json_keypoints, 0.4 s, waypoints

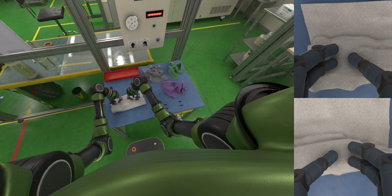R 513 -1 858, 0 0 -100, 0 -100 0, 13, tips 0 -16 146, 12 15 147, -12 14 146. L 515 148 857, 0 0 -100, 0 -100 0, 13, tips 0 16 145, 12 -15 147, -12 -14 146. Base. Camera 95 -15 1635, 45 -11 -88, -23 -97 0
{"right": {"points": [513.3, -0.6, 978.0, 513.5, 15.9, 857.9, 513.5, -17.6, 858.0], "thumb": [0.0, -16.0, 145.9], "index": [11.5, 15.4, 146.7], "middle": [-11.5, 13.7, 146.1]}, "left": {"points": [515.2, 148.8, 977.4, 514.9, 131.9, 857.4, 515.0, 165.0, 857.3], "thumb": [0.0, 15.7, 145.1], "index": [11.5, -14.6, 146.5], "middle": [-11.5, -14.4, 146.3]}, "base": [0.0, 0.0, 0.000]}

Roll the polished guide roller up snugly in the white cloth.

{"right": {"points": [517.6, -0.8, 979.8, 517.9, 16.7, 859.8, 517.9, -18.5, 859.9], "thumb": [0.0, -15.9, 145.9], "index": [11.5, 15.4, 146.6], "middle": [-11.5, 17.7, 148.1]}, "left": {"points": [518.9, 149.1, 980.7, 518.3, 131.6, 860.8, 518.3, 165.5, 860.6], "thumb": [0.0, 15.8, 145.1], "index": [11.5, -14.8, 146.5], "middle": [-11.5, -16.3, 147.3]}}
